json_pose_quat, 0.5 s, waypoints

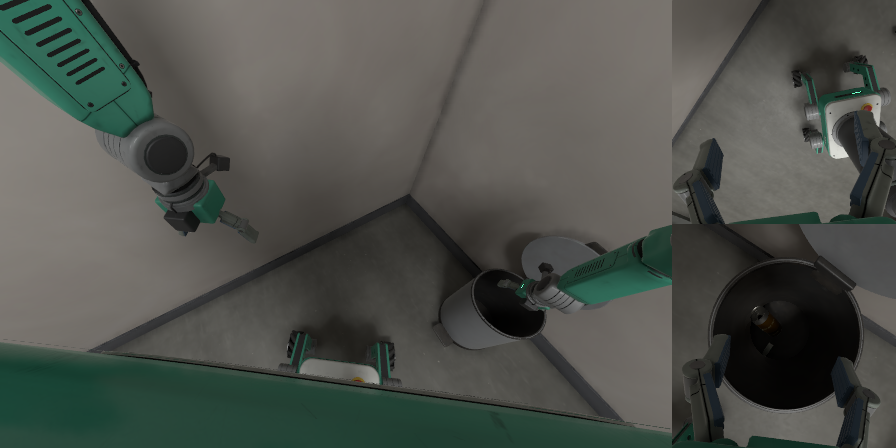R 412 -555 430, 28 -20 -94, -57 -82 0, 97. L 321 256 816, 0 0 -100, 0 -100 0, 116. Base. Head 7 57. Camera 112 6 1226, 53 6 -84, 11 -99 0
{"right": {"position": [0.412, -0.555, 0.430], "rotation": [0.052, 0.940, -0.295, 0.165], "gripper": 0.097}, "left": {"position": [0.321, 0.256, 0.816], "rotation": [0.001, -1.000, 0.000, 0.001], "gripper": 0.116}, "base": [0.000, 0.000, 0.000], "head": [0.114, 0.999]}

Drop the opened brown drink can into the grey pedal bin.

{"right": {"position": [0.367, -0.525, 0.530], "rotation": [0.040, 0.945, -0.296, 0.132]}}
